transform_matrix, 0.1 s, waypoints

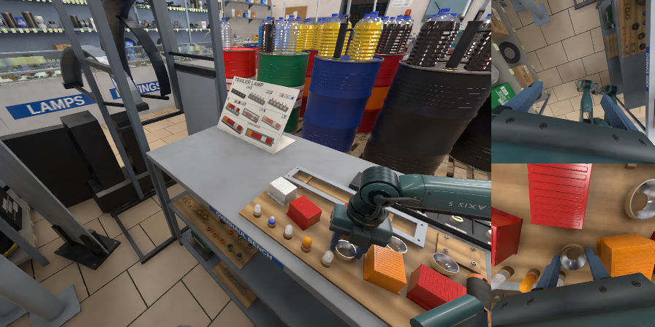R 307 -341 29, 0 -1 -100, -63 -77 0, 47. L 401 361 356, 0 -1 -100, 0 -100 1, 110. Base. Head -16 35. Camera 114 -24 481, 79 -23 -57, -28 -96 0
right matrix: 0.773 -0.635 0.003 0.307 -0.635 -0.773 -0.005 -0.341 0.005 0.002 -1.000 0.029; gripper: 0.047
left matrix: 1.000 -0.003 0.000 0.401 -0.003 -1.000 -0.014 0.361 0.000 0.014 -1.000 0.356; gripper: 0.110
base: 0.000 0.000 0.000
head: -0.280 0.611

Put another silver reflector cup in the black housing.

right matrix: 0.772 -0.635 0.002 0.307 -0.635 -0.772 -0.005 -0.342 0.005 0.003 -1.000 0.030; gripper: 0.015
left matrix: 1.000 -0.001 -0.001 0.400 -0.001 -1.000 -0.001 0.361 -0.001 0.001 -1.000 0.356
head: -0.291 0.613
